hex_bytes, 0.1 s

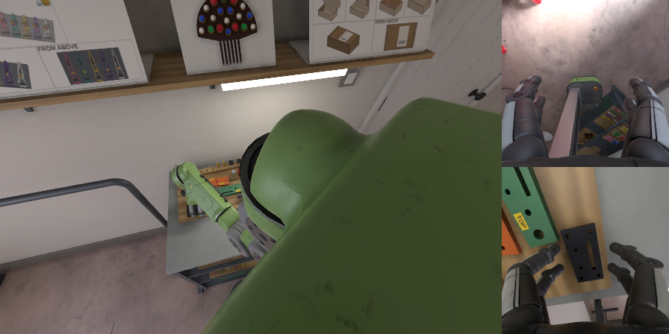R -236 791 394, 0 100 0, 5 0 -100, 73, tips 19 -45 147, 18 44 147, -18 44 147, -18 -44 147. L -298 604 -562, 1 100 0, -82 0 58, 126, tips 18 74 147, 18 -74 147, -18 -74 147, -18 74 147. Base. Head -60 52. Camera 1662, 0 78 62, 100 0 0

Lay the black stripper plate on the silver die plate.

7FB8008048008038E62FC8007B480180084980180083D8018007B7801800800800800800800000800800800800800800800800800800800800800800800800800
